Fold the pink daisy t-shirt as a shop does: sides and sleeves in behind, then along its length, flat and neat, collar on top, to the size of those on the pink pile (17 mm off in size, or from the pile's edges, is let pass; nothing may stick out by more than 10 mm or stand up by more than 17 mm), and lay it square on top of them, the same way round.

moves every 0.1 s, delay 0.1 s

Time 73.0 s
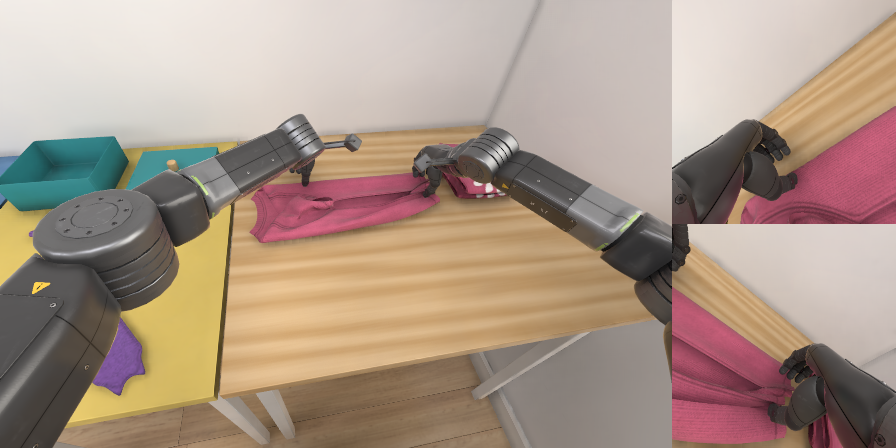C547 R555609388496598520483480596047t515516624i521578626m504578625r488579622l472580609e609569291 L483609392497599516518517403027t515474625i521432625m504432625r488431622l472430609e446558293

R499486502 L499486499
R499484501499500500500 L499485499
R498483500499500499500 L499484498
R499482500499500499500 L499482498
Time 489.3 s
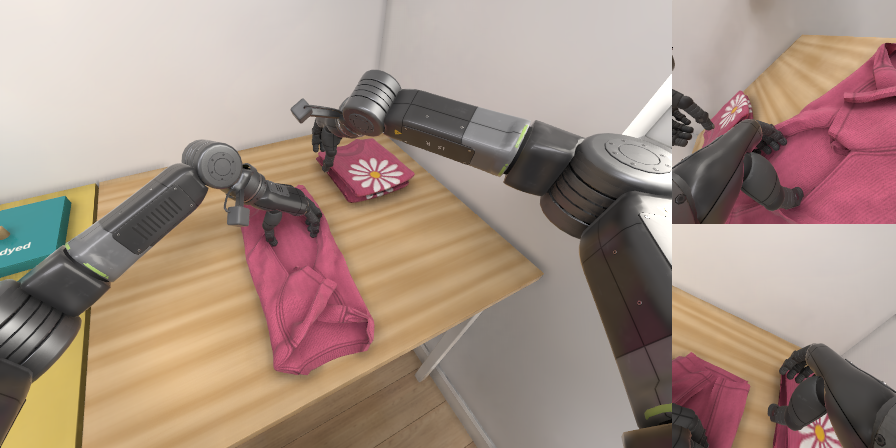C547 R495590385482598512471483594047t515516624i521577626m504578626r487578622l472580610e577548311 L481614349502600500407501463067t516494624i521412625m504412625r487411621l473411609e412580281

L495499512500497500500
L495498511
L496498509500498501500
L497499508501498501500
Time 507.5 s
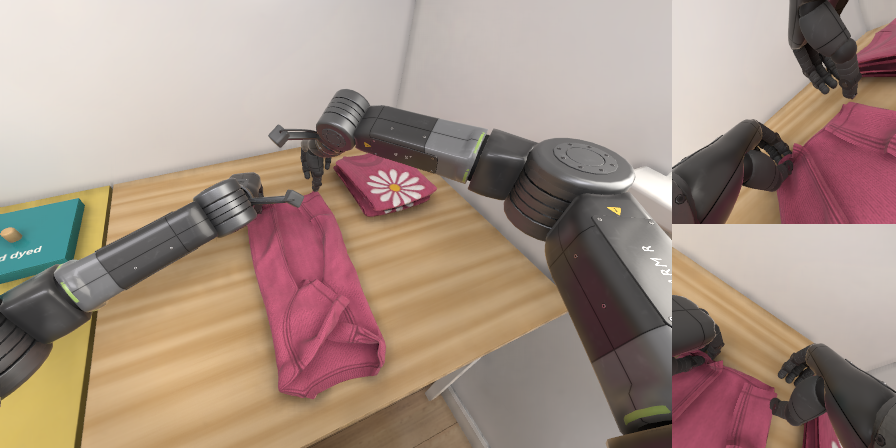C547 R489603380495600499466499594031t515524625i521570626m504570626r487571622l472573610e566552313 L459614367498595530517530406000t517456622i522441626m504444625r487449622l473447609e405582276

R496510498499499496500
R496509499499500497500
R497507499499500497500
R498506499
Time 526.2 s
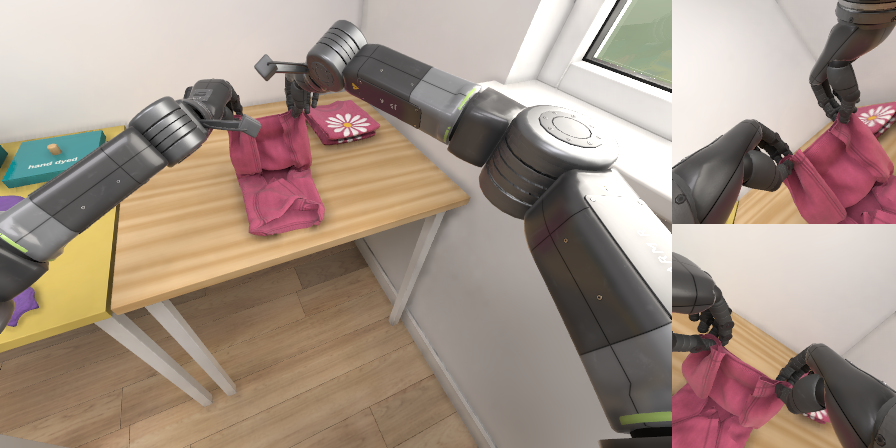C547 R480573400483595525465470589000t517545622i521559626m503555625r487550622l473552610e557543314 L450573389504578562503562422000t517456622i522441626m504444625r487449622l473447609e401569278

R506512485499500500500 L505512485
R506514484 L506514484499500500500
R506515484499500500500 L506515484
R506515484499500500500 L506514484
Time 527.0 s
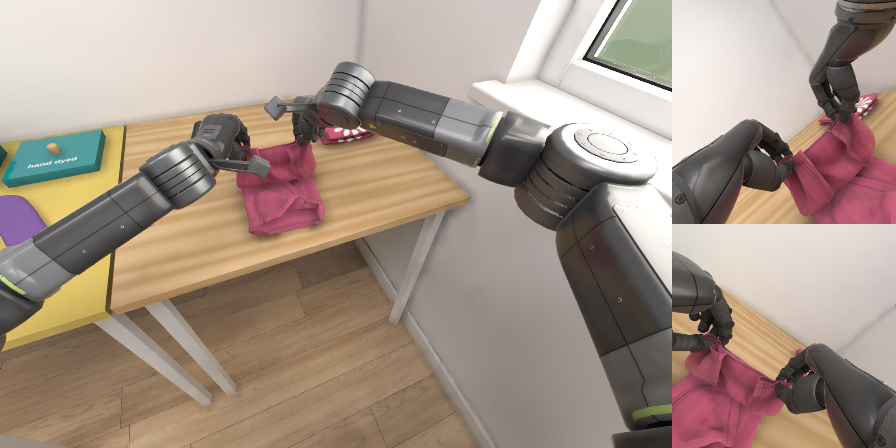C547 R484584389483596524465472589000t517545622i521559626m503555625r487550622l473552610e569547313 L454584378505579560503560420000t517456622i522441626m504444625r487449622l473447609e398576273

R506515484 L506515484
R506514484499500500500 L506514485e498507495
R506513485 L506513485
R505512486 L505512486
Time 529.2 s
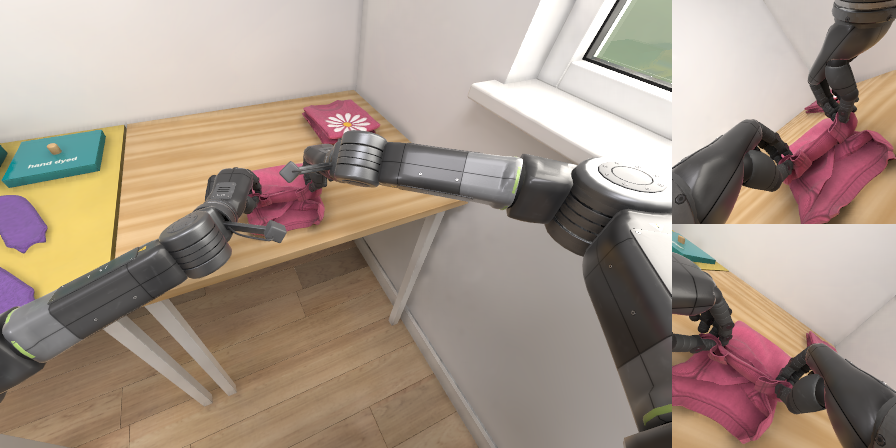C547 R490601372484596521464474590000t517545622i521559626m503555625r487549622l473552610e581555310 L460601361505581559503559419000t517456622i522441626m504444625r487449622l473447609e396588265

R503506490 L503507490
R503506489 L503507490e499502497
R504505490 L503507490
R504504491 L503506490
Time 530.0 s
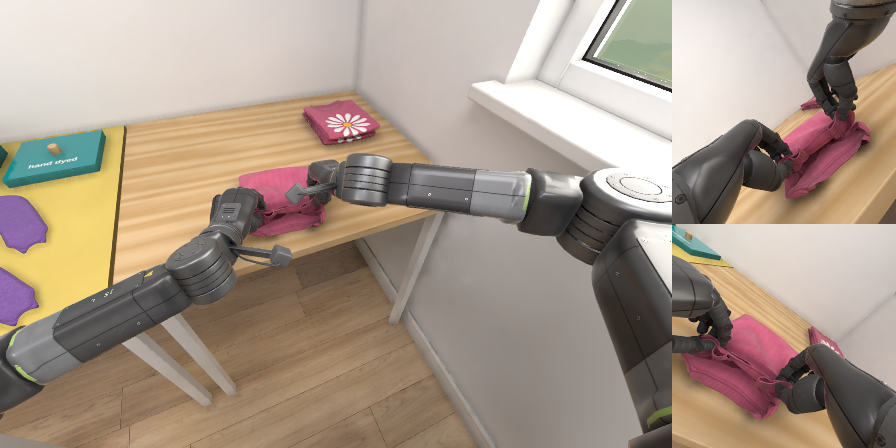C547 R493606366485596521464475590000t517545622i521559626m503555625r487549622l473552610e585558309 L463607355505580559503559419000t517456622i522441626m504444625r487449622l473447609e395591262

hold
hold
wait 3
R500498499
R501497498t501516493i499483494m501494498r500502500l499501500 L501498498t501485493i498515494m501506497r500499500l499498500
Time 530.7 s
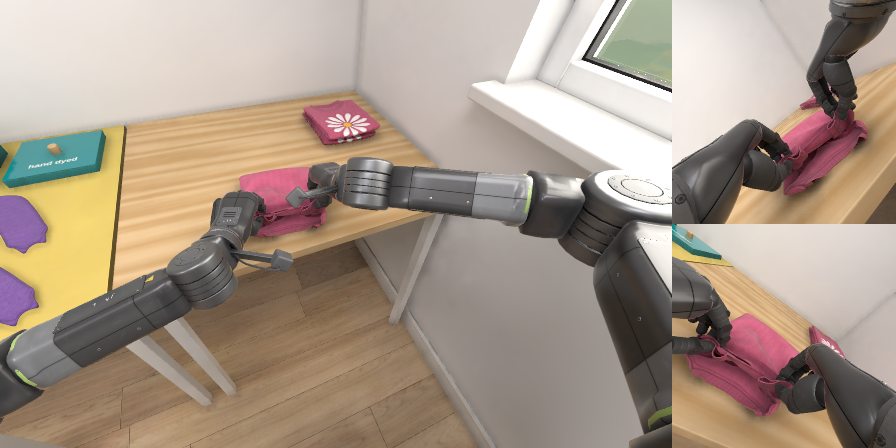C547 R493606365485597521464475590000t517545622i521559626m503555625r487549622l473552610e585558308 L463608354505581559503559419000t517456622i522441626m504444625r487449622l473447609e395592262

R501497497t499502499i500493497m501501499r500508500l500505500 L501498497t499498499i498507497m500500499r500493500l499494500
R501497497t498493502i501498499m500502500l499507500 L501497497t498508502i499502499m500498500r500492500l499492500
R501497497t498485502i501505499m500508500r501508499l501509500 L500498497t498515503i500495500m500492500r500489500l500491500
R501497497t498489502i500501499m500503500r500504500l500506500 L500498496t498512503i500498500m500497500r500496500l501495500
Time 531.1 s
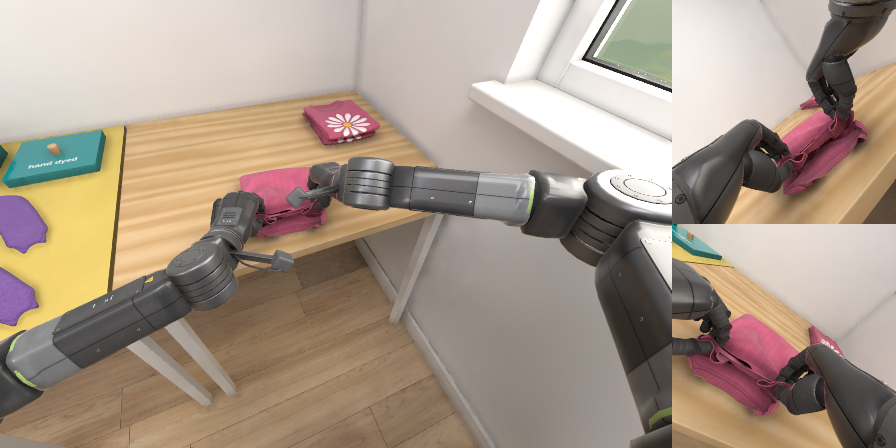C547 R493606364485597521464475590002t516541623i521558626m504557625r487556622l472557610e585558308 L463607353505581559503559419003t516460623i521442625m504442625r487442622l472441609e395592261

R501497497t499489501i500507500m500507500r500508500l501506500 Lt499511501i500493500m500493500r500493500l501492500
R501497496t500498500i500502500m500502500r500504500l500504500 L500498496t500502500i500499500m500499500r500498500l500497500
R501498496t500494500i500507500m500507500r500508500l500507500 L500498496t501505500i500493500m500494500r500493500l500493500
R501498495t500499500i500502500m500501500r500503500l500504500 L501499495t501501500i500498500m500499500r500498500l500498500
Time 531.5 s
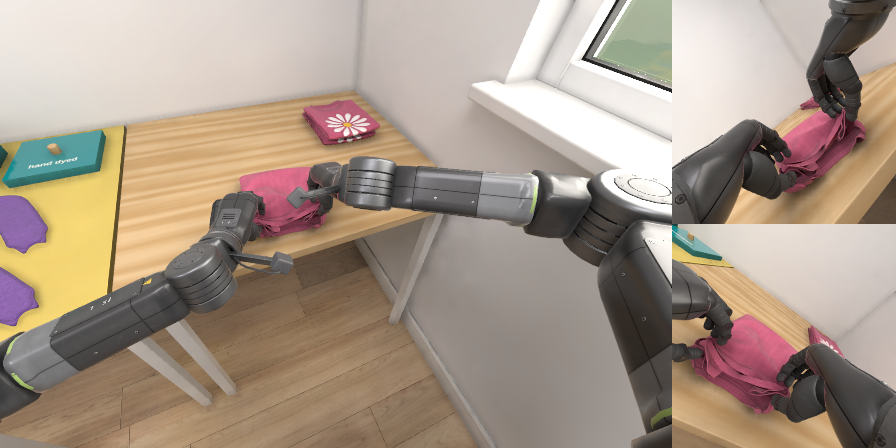C547 R494605363485597521464475590019t515530625i521563625m504564625r488563621l473565610e586557308 L463607352505581559503559419020t515471625i521436626m504436625r487436622l472433609e395592261

R502499494t500494500i500506500m500505500r500506500l500507500 L502499494t500505500i500495500m500495500r500495500l500495500
R502499493r500504500 L502499493
R503499492 L503498492r500497500
R503498492 L503498492
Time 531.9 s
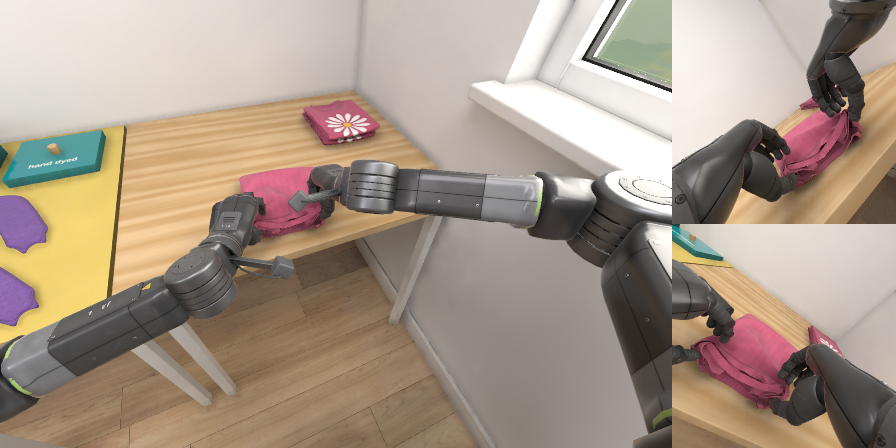C547 R494605361485597521464475590030t515524625i521569625m504569625r488570621l473572610e587557308 L464607350505581559503559419030t515476625i521431626m504431625r487430622l472428609e394592260

R503496492m500501500 L503497492
R502495493 L502496493
R502493494 L502493494
R501492496 L501491496
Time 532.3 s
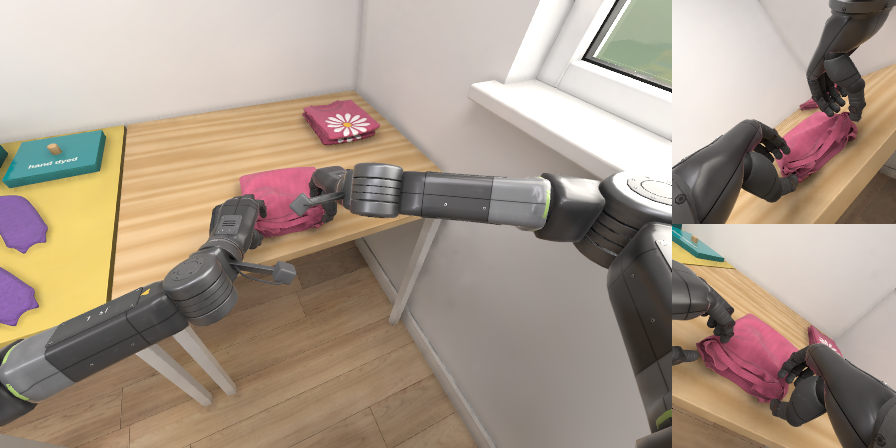C547 R495604359485597521464475590032t515523624i521570625m504570625r487570621l473572610e589557307 L465606347505581559503559419031t515476625i521430626m504430625r487430622l472428609e394593260

R501493497 L501492498
hold
hold
hold
R501495501 L497494500501501500500
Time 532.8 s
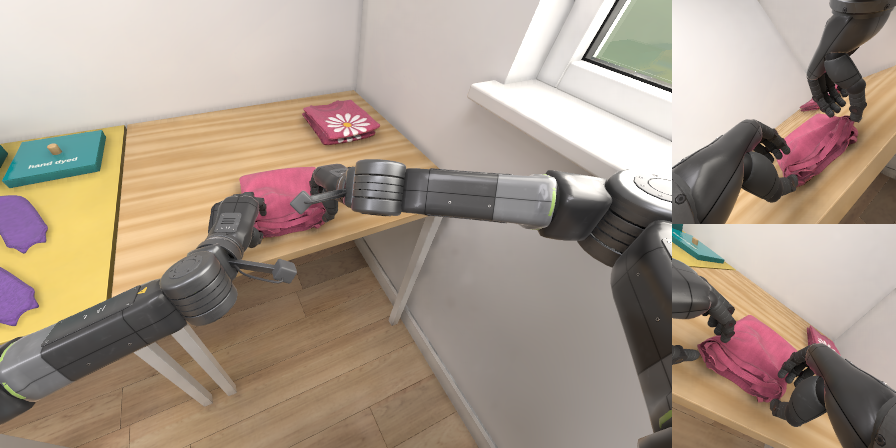C547 R496602358485597521464475590032t515523624i521570625m504570625r487570621l473572610e589556307 L465604347505581559503559419031t515476625i521430626m504430625r487430622l472428609e394592260

R502491502 L495489501502501500500e493492500
R504487503 L491485502503502500500
R504485503 L490485503503502500500
R505483504 L487487505504502500500
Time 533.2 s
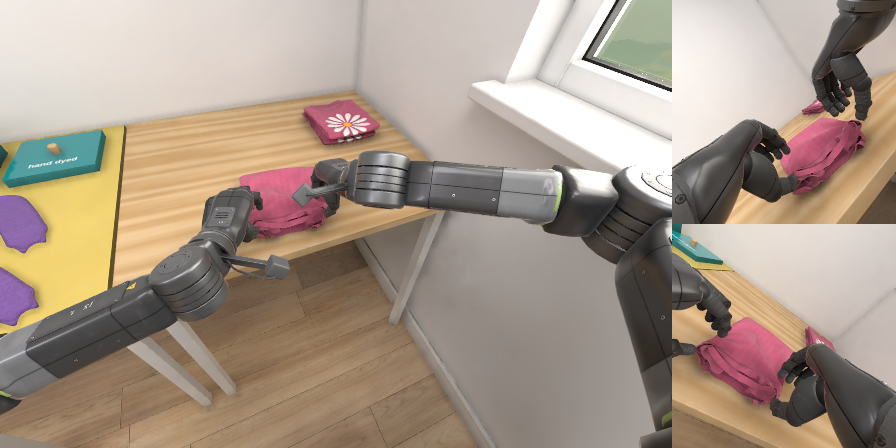C547 R497599359485597521464475590032t515523624i521570625m504570625r487570621l473572610e590555307 L463600348506579561501561421031t515476625i521430626m504430625r487430622l472428609e392590260

R505481504 L487490507505502500500
R506481504 L484494508505502500500
R506481504501500501500 L484497508505503500500
R506482503 L483498509505502500500
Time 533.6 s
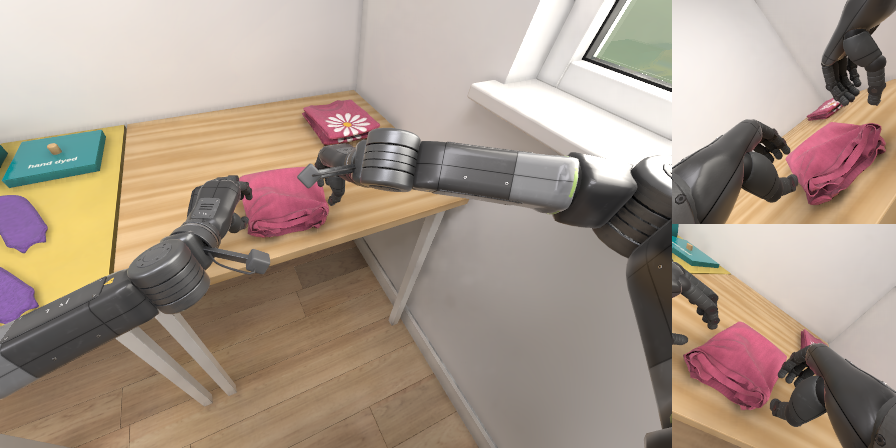C547 R499592361484597521464475590032t515523624i521570625m504570625r487570621l473572610e591551306 L458597351508575565499566425031t515476625i521430626m504430625r487430622l472428609e388588257

R505484503 L485499509505502500500
R504485503 L486499508504501500500
R504488502 L489499506503501500500
L493499504
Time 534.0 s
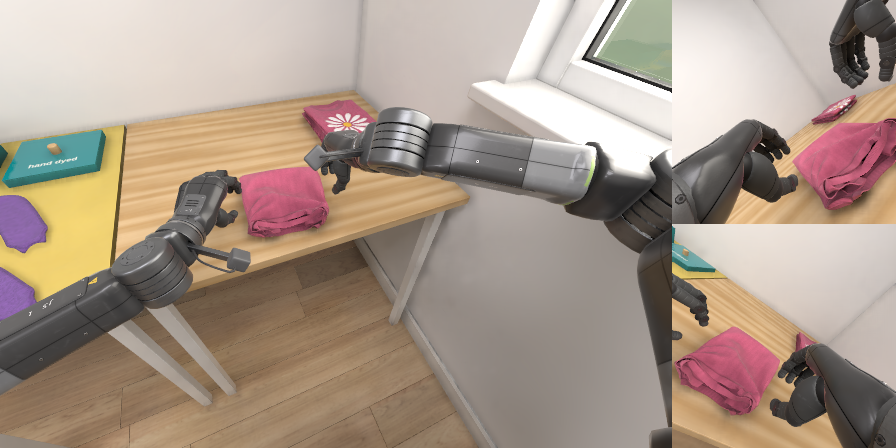C547 R501587362484596522465474590032t515523624i521570625m504570625r487570621l473572610e593549305 L452597354509572569497570428031t515476625i521430626m504430625r487430622l472428609e386588254

R501496500 L497498501
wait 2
R500499499
hold
L501499499
hold
L501499499
hold
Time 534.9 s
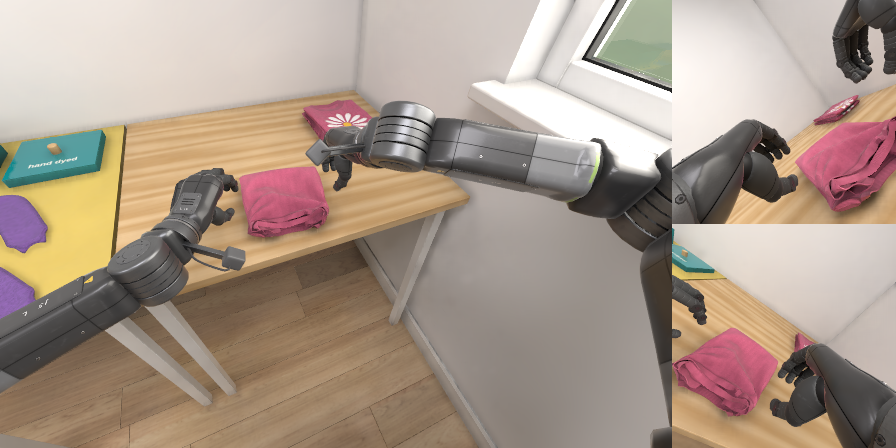C547 R501586363484596522465474590032t515523624i521570625m504570625r487570621l473572610e593548305 L451597355509571570497570429031t515476625i521430626m504430625r487430622l472428609e385588253

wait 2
R498500497498501502500
R495501494495501506500e499499500
R490503491491502510500e500500500
R487504488487503514500e500501500
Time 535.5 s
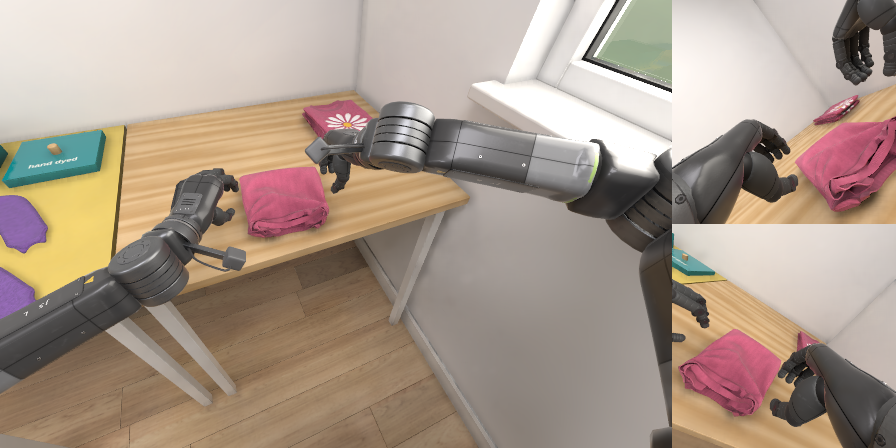C547 R499587361479596518467476591032t515523624i521570625m504570625r487570621l473572610e593548305 L451597355509571570497570429031t515476625i521430626m504430625r487430622l472428609e385588253

R482504483483505518500e499505501
R479502480478507522500e499506501
R475500477474509526500e499507501
R473497476469511529500e500507500
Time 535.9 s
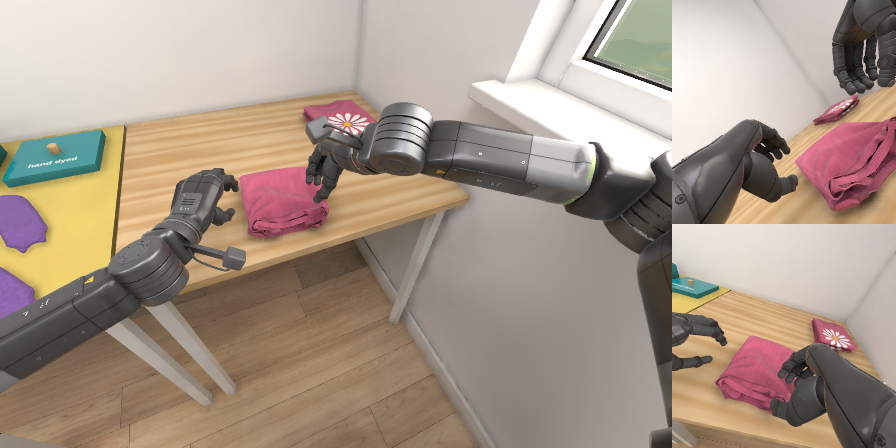C547 R491588354456590497478492597032t515523624i521570625m504570625r487570621l473572610e593549305 L451597355509571570497570429031t515476625i521430626m504430625r487430622l472428609e385587253

R471491475465513532500e499508500
R472485477460515534500e499509500
R473481480455517535500e500511500
R476475485450519536500e500511500
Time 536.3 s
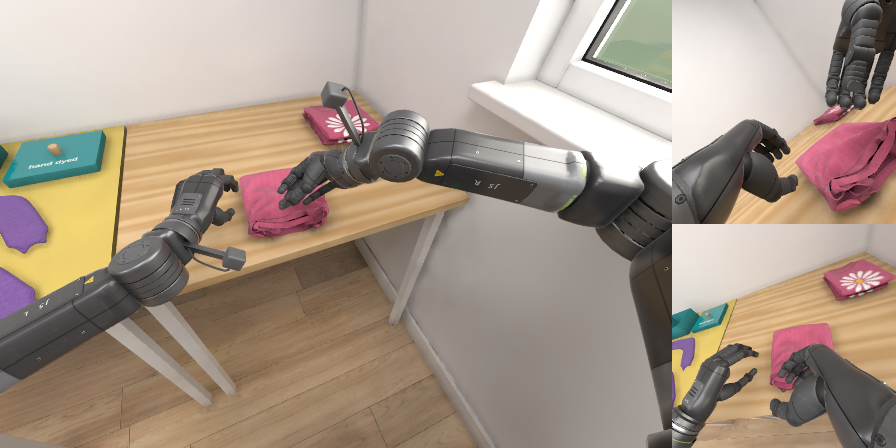C547 R479583344421555472490534594032t515523624i521570625m504570625r487570621l473572610e593552305 L451597355509571570497570429031t515476625i521430626m504430625r487430622l472428609e385588253

R479470491446521536500e501512499
R484467498443522536500e500512499
R489467506438522537500e499513499
R495470514435522536500e499513499
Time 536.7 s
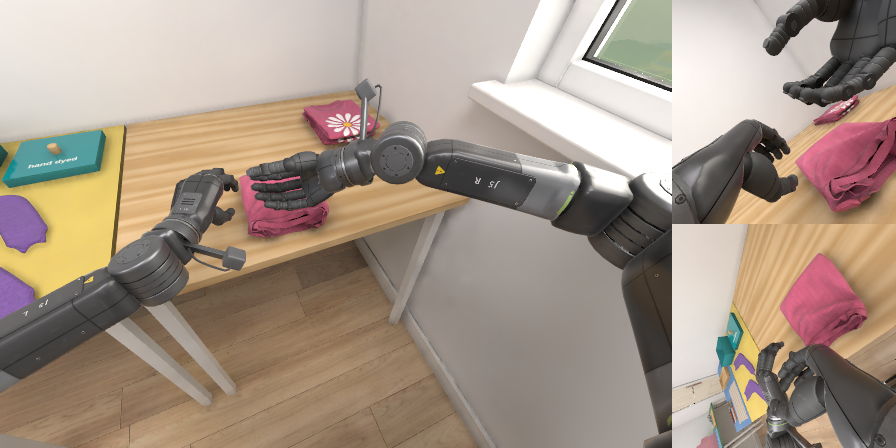C547 R470569342402490482482584551032t515523624i521570625m504570625r487570621l473572610e593556305 L451597355509571570497570429031t515476625i521430626m504430625r487430622l472428609e385588253

R501474523432522536500e499514499
R506480528431521535500e499514499 L501499500
R511488532431520535500e499514498
R515496534431519535500e500514498
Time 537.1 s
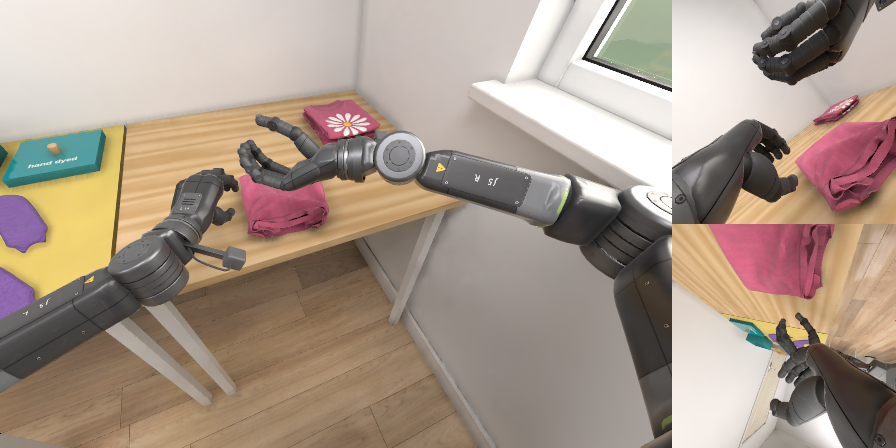C547 R471559354420454539444581481032t515523624i521570625m504570625r487570621l473572610e593561305 L451597355509571570497570429031t515476625i521430626m504430625r487430622l472428609e385588253

R518505535431518536500
R520514533432517535500
R520519529435517534500
R520524525438517533500
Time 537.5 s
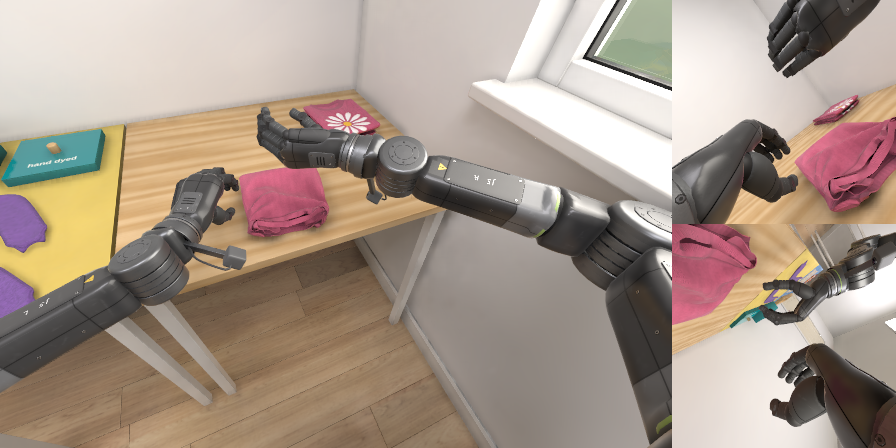C547 R480563369453485587412510454032t515523624i521570625m504570625r487570621l473572610e593566304 L451596355509571570497570429031t515476625i521430626m504430625r487430622l472428609e385587253

R518529520441516532500
R517531516444516531500
R515531510449515529500e500510497 L500499499
R514530506454515526500e500508497
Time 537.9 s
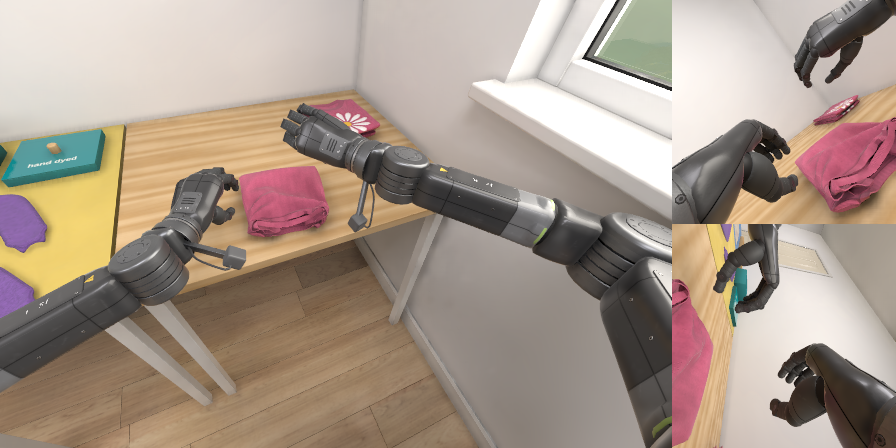C547 R487576377467540586415448491032t515523624i521570625m504570625r487570621l473573610e593570302 L451596355509571570497570429031t515476625i521430626m504430625r487430622l472428609e385587253

R512528503459514523500e500507497
R510525501464513520500e499506498
R507522500469512518500e499505499
R506518499475510514500e499504499
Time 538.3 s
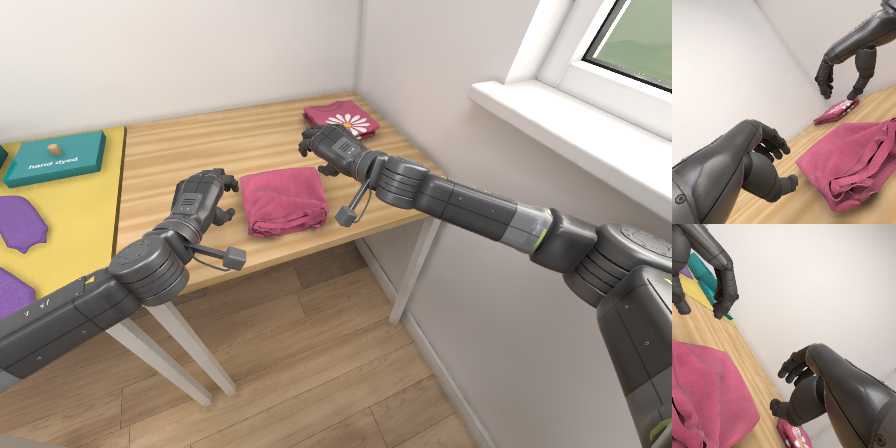C547 R491589378464570561437433539032t515523624i521570625m504570625r487570621l473573610e593573302 L451597355509571570497570429031t515476625i521430626m504430625r487430622l472428609e385588253

R504514498481508511500
R503509497486505507500
R502505497491503504500
hold
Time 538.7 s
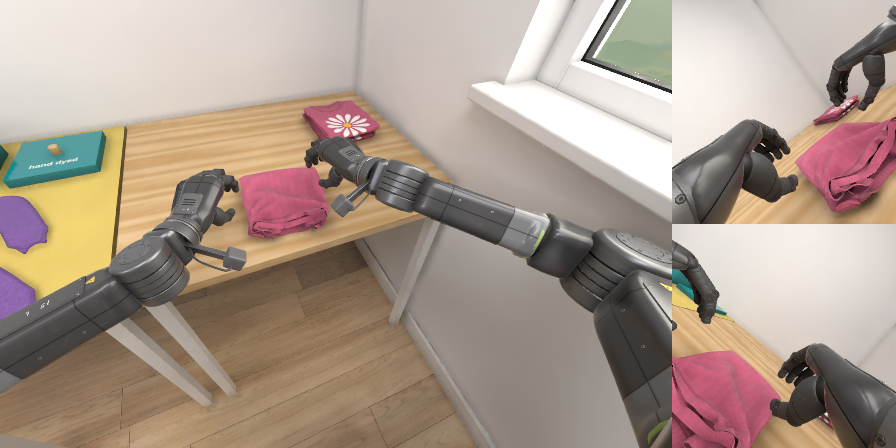C547 R493595377459578546451438561032t515523624i521570625m504570625r487570621l473573610e593575301 L451597355509571570497570429031t515476625i521430626m504430625r487430622l472428609e385588253

hold
hold
hold
R499500500 L503499502
R498501500500499499500 L506499506500499500500
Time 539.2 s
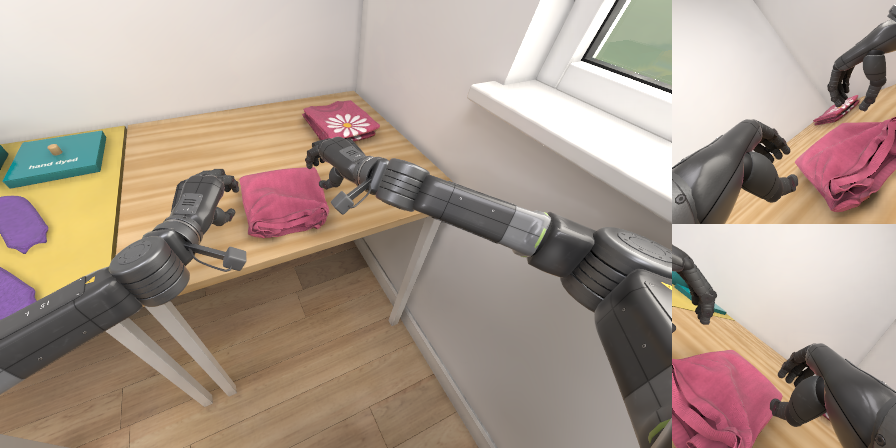C547 R493595377459579545451439562032t515523624i521570625m504570625r487570621l473573610e593575301 L451597356509571570497570429031t515476625i521430626m504430625r487430622l472428609e385588253

R497502500499499499500 L509499509499498500500
R496502501499498498500 L510499510499498501500e510499516
R496504500499498498500 L510499511499498501500
R496505500499498498500 L510500511499498501500
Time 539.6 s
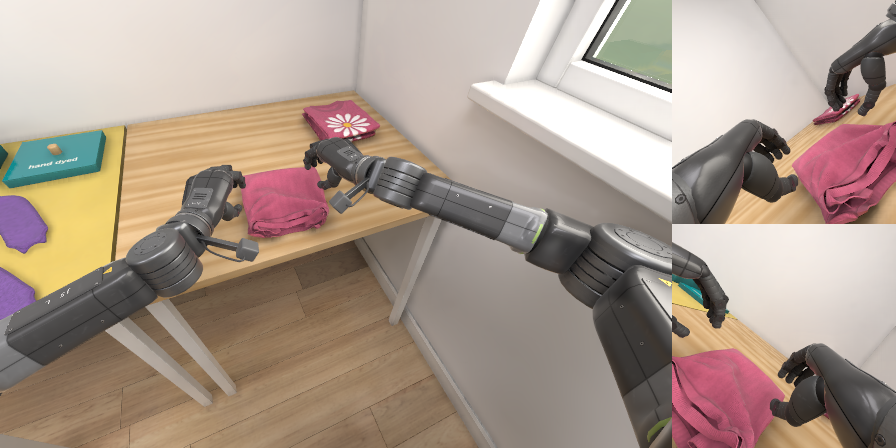C547 R492597377459580544449441562032t515523624i521570625m504570625r487570621l473573610e592573302 L454597359507572569498570428031t515476625i521430626m504430625r487430622l472428609e388588257

R497505500499499499500 L509500511499498501500
R497506499499499499500 L509501510
R498507499 L508503509499499501500
R499508499 L506503506
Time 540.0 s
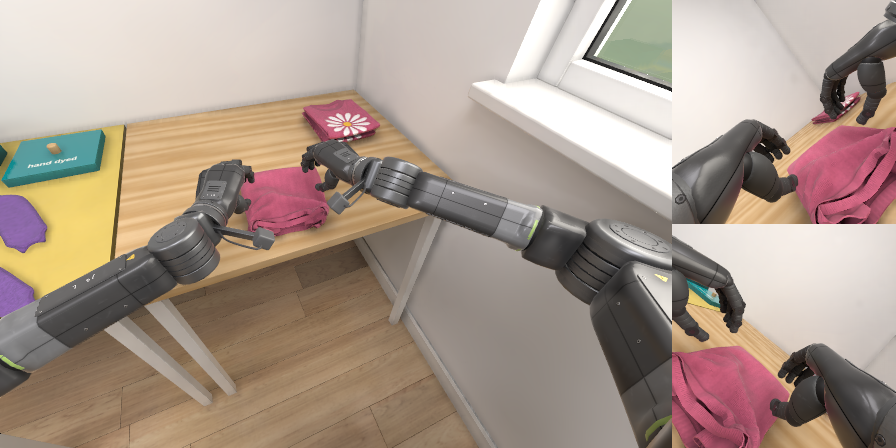C547 R490599377460582542447442562032t515523624i521570625m504570625r487570621l473573610e591573303 L458598363505573568499569427031t515476625i521430626m504430625r487430622l472428609e393588262

R499509499 L504504504500499500500
R499508499 L501505502
R499508499 L501509501
R500508500 L500511500
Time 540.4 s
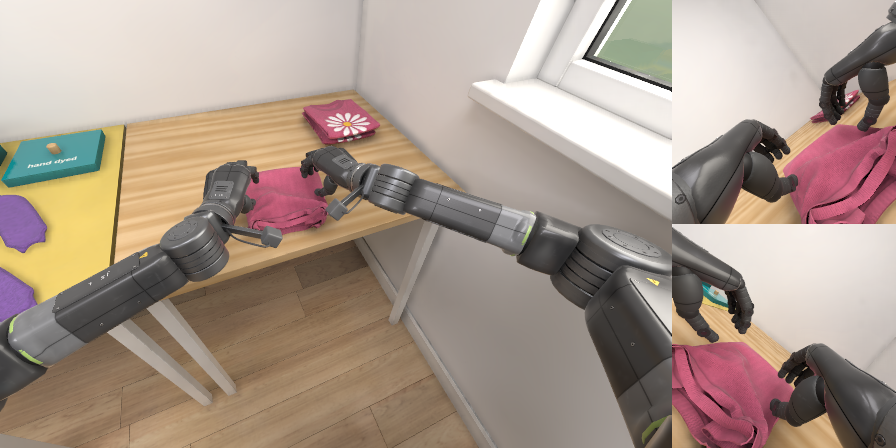C547 R490603377460582542447442562032t515523624i521570625m504570625r487570621l473573610e590575302 L459600365504573568499568427031t515476625i521430626m504430625r487430622l472428609e395589264

R500508499 L501513500
R500507499 L500512500
R500507499 L500511500
R500506499 L500509499e501502499
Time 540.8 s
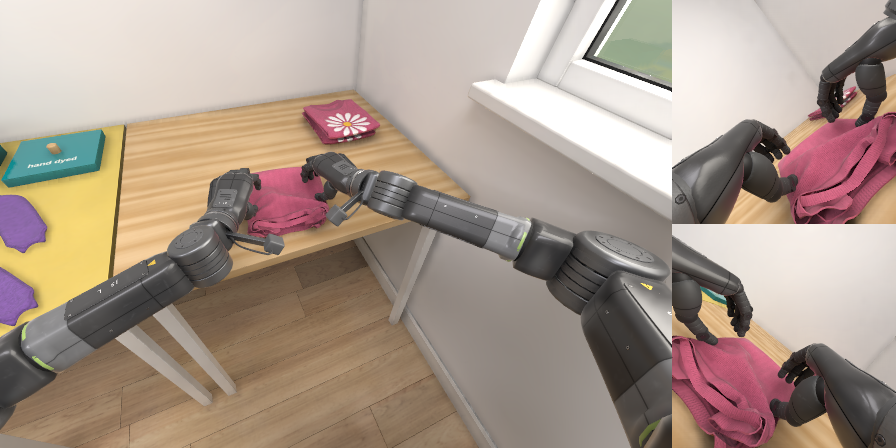C547 R490606378460582542447442562032t515523624i521570625m504570625r487570621l473573610e590577302 L459605366505573568499568427031t515476625i521430626m504430625r487430622l472428609e397592263

L500505499
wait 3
Rt501501500
hold
L499499499
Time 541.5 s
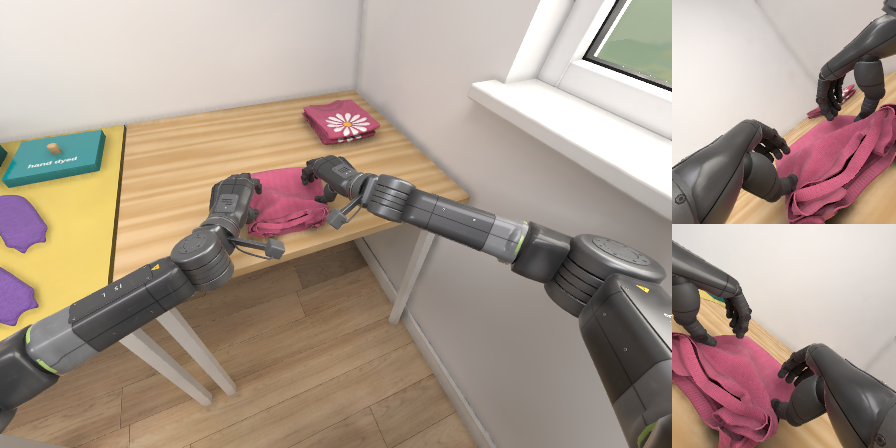C547 R490608378460582542447442562031t515524624i521570625m504570625r487570621l473573610e589579301 L459607366505573568499568427031t515476625i521430626m504430625r487430622l472428609e397593262

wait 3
Rt500499500
R500500499
R500501499 L500501499
R500502499 L500502499
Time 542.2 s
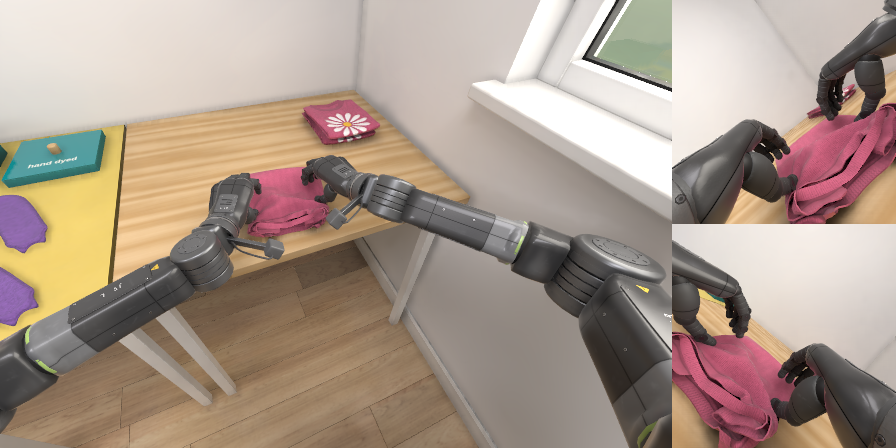C547 R490608378460582542447442562031t515524624i521570625m504570625r487570621l473573610e589579301 L459607366505573568499568427031t515476625i521430626m504430625r487430622l472428609e397593262

R500503499 L500503499
R500503499 L500502499
hold
hold
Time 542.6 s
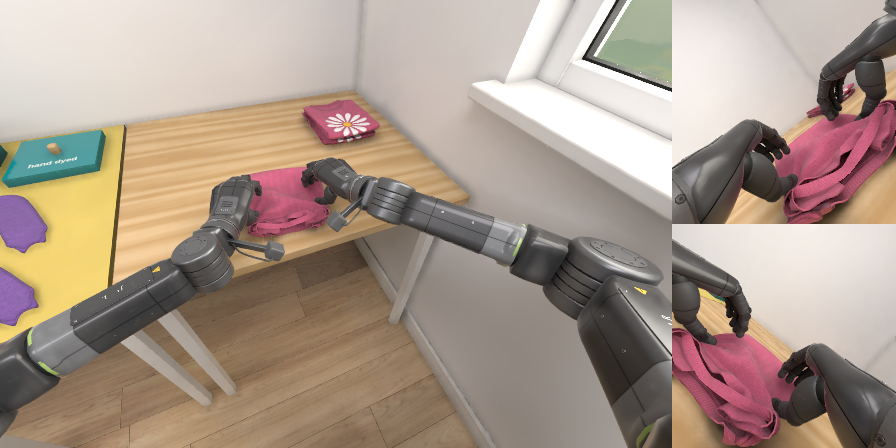C547 R490609378460582542447442562031t515524624i521570625m504570625r487570621l473573610e589580301 L459609366505573568499568427030t515476624i521430626m504430625r487430622l472428609e397593262

hold
Rt500498500
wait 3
Lt501502500
hold
Rt500497501
Lt500502500
hold
hold
R500500500
Rt501497500 L500500500
R500501499 L500501499
R500500498 L500500498
R501500496 L501500496t500502501
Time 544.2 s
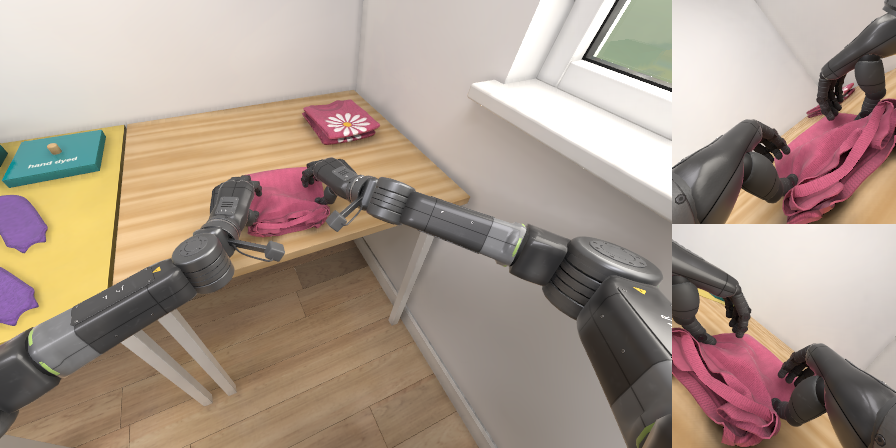C547 R490609378460582542447442562031t515524624i521570625m504570625r487570621l473573610e589580301 L459609366504573568499568427031t515476624i521430626m504430625r487430622l472428609e397594262

R501500495 L502499495
R502500493 L503500493t500503501
R503499491 L503499491
R503500489t500496501 L504499489
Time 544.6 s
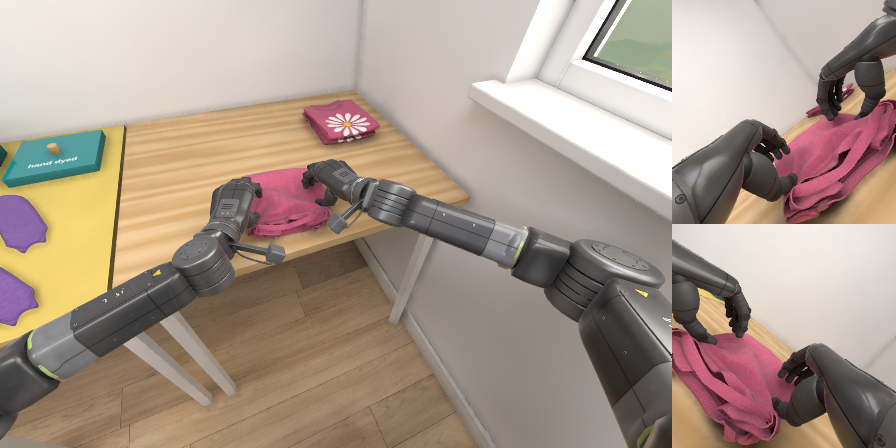C547 R491610376460582542447442562030t515525624i521570625m504570625r487570621l473573610e590580300 L459609364504573568499568427029t515475624i521430626m504430625r487430622l472428609e397594261

R504500489e507501496 L504499488t500505501
R504500488e508500495 L505499487
R505499487t500495501 L505500486
R505500486 L506500485t500504500
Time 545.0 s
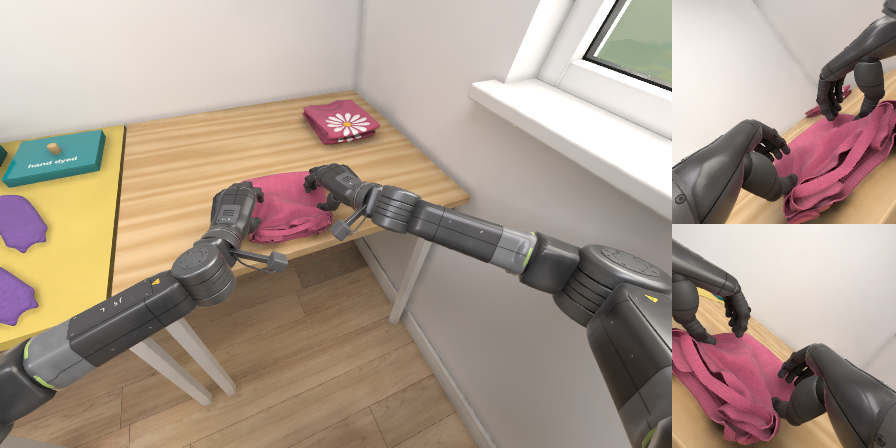C547 R492609373460582542447442562030t515525624i521570625m504570625r487570621l473573610e593581299 L461609360504573568499568427030t515476625i521430626m504430625r487430622l472428609e396595260

R505500486 L506500485
R505500486 L506499485t500505500
R505500485t500495501 L505499485e498501497
R506500485 L505499485e498501497
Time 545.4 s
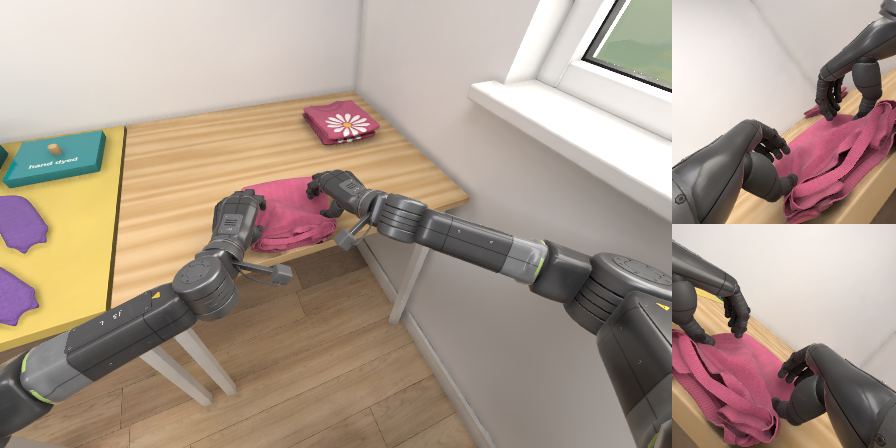C547 R494610368460582542447442562031t515524624i521570625m504570625r487570621l473573610e596582296 L463609355505573568499568427030t515476624i521430626m504430625r487430622l472428609e396597258

R505500486t500495500 L505499486e499502497
R505500487t500494500 L505500486e500503497
R504500488 L505500487
R504500489 L504500488
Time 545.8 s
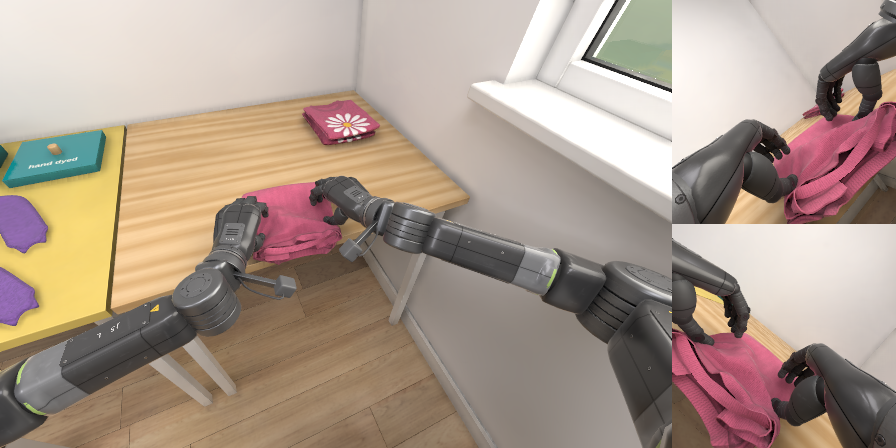C547 R496610362460582542447442562031t515524624i521570625m504570625r487570621l473573610e599583294 L465609349505573568499568427031t515477624i521430626m504430625r487430622l472428609e395598257

R503500490 L504500489
R503500491t500495501 L503500491
R502500493 L503500493
R502500495 L502500495
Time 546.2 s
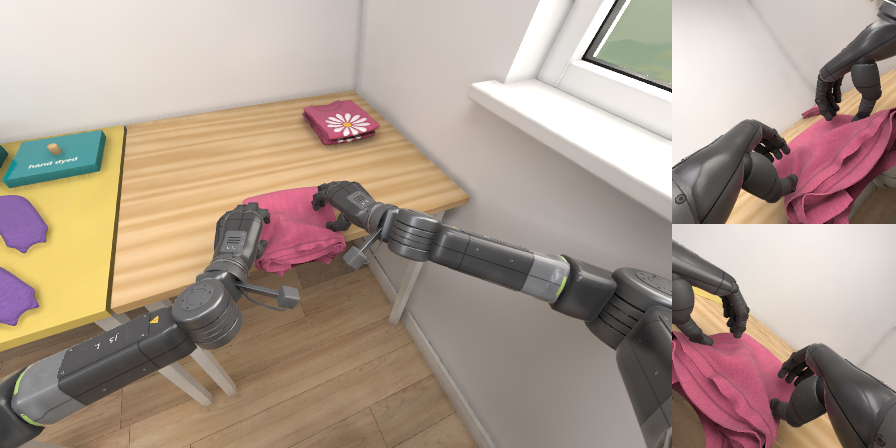C547 R497609359460582542447442562032t515523624i521570625m504570625r487570621l473573610e602584292 L467609345504573568499568427031t515476624i521430626m504430625r487430622l472428609e395599255

R501500496 L502499496
hold
hold
hold
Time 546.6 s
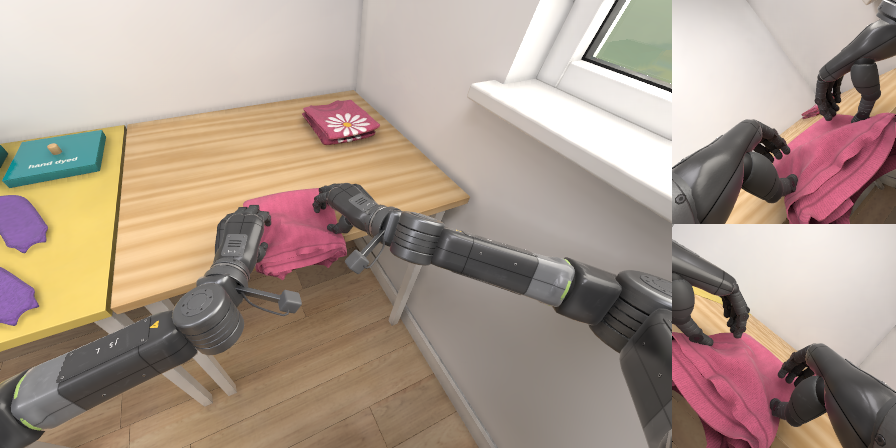C547 R498609357460582542447442562032t515523624i521570625m504570625r487570621l473573610e602584291 L467609344504573568499568427031t515476624i521430626m504430625r487430622l472428609e395599255

hold
hold
Lt500505501
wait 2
Lt501504501
hold
Rr500501500
R500498500 L500498499t501505501i500499500m500499500r500499500l500499500
R500494500t500494501i500501500m500501500l500501500 L500494499t501504501i500500499m501500500r500500499l501500500
R500490500501500501500t500493501i500502500r500501500l500502500 L500490500501500500500t501506501i500498500m500498500r500498500l500498500
R500487499t500495500i500501500l500501500 L499487500t500504500i500500501m500501500r500501500l500501500
